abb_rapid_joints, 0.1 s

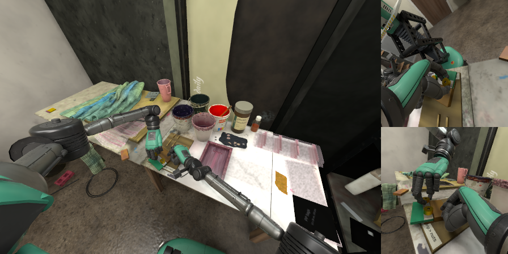R joints 40 -1 -70 59 65 1 -2, 469 261 33, 7 72 -69, 76 41 51, 0, tips 21 44 80, 17 51 125, 6 44 75, -10 40 66, -22 38 60. L joints 70 45 -83 59 100 -101 -150, 454 331 44, 1 -3 -100, 95 30 1, 18, tips 13 -31 124, 24 -64 126, 6 -64 125, -10 -43 56, -22 -42 51. Torso joints 239. Base. Camera 138 24 595, 69 24 -69, 29 -96 -4
T_ROB_R: MoveAbsJ [39.6,-1.5,-70.0,59.5,64.7,0.6,-2.1], vmax, fine, tool0;
T_ROB_R: g_MoveTo 0.0;
T_ROB_R: Set_thumb [21.3,43.9,80.4];
T_ROB_R: Set_index [16.6,51.2,125.4];
T_ROB_R: Set_middle [5.9,43.8,74.7];
T_ROB_R: Set_ring [-10.1,40.2,66.3];
T_ROB_R: Set_little [-22.5,38.3,60.2];
T_ROB_L: MoveAbsJ [70.4,44.6,-82.6,59.0,99.7,-100.9,-149.8], vmax, fine, tool0;
T_ROB_L: g_MoveTo 17.8;
T_ROB_L: Set_thumb [12.9,-31.4,123.7];
T_ROB_L: Set_index [24.0,-64.2,125.6];
T_ROB_L: Set_middle [6.0,-64.2,125.3];
T_ROB_L: Set_ring [-10.2,-42.7,56.0];
T_ROB_L: Set_little [-21.8,-41.9,50.8];
Set_torso [238.8];
Set_base [0.0,0.0,0.0];

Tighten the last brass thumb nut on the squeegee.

T_ROB_R: MoveAbsJ [39.7,-1.7,-70.5,58.4,64.9,0.6,-2.0], vmax, fine, tool0;
T_ROB_R: Set_thumb [21.3,44.0,80.5];
T_ROB_R: Set_index [15.8,50.9,125.1];
T_ROB_R: Set_middle [5.9,43.8,74.6];
T_ROB_R: Set_ring [-10.0,40.1,66.5];
T_ROB_R: Set_little [-22.4,38.8,60.5];
T_ROB_L: MoveAbsJ [68.2,48.3,-78.4,60.3,104.7,-97.2,-137.3], vmax, fine, tool0;
T_ROB_L: g_MoveTo 19.2;
T_ROB_L: Set_thumb [13.3,-31.0,123.4];
T_ROB_L: Set_index [23.9,-64.6,125.0];
T_ROB_L: Set_middle [6.4,-64.6,125.0];
T_ROB_L: Set_ring [-10.6,-42.2,55.8];
T_ROB_L: Set_little [-21.4,-41.9,50.7];
Set_base [0.1,0.0,0.0];
